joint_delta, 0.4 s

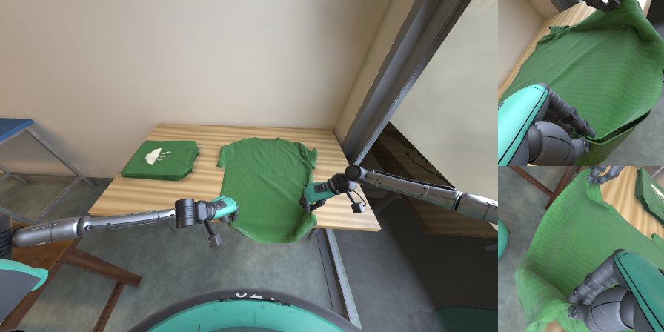R joints 62 56 -93 87 112 -46 -73, 422 -214 883, -1 -5 -100, 8 100 -5, 0, tips 15 39 125, 22 53 126, 5 53 127, -13 47 122, -27 49 109. L joints 45 56 -88 115 22 -32 40, 366 84 881, 8 -7 -99, -70 71 -10, 0, tips 13 -41 124, 22 -50 126, 2 -52 127, -12 -47 121, -28 -49 109. Torso joints 405. Base. Head 3 46. Camera 85 4 1465, 69 4 -72, 5 -100 0

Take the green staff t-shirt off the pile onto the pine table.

R452528536457568478388500t507545473i496473486m501485491r500500500l500500500 L319532622525240448743500t509458475i495525486m503516491r500500500 B500500500
